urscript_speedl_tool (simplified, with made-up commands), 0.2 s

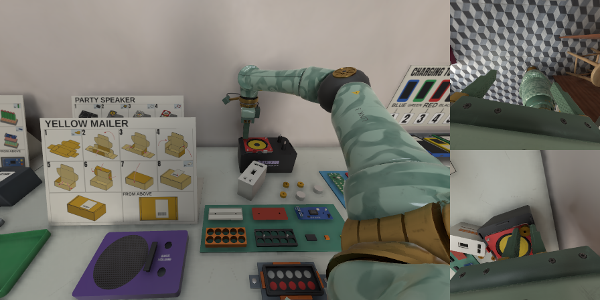R 85 326 601, -1 100 0, 8 0 100, 21. L -425 306 -338, 0 100 1, 20 -1 98, 110. Base. Head -44 34. Camera 1264, 0 56 83, 100 0 0

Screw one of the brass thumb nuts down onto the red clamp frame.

right: speedl(in_tool([0.000, 0.000, 0.000, -0.02, 0.00, 2.04]), a=5)
right: rq_move(255)
left: speedl(in_tool([0.000, 0.000, 0.000, 0.00, 0.00, 0.00]), a=5)
left: rq_move(0)
set_base([0.000, 0.000, 0.00])
set_head([0.00, 0.00])
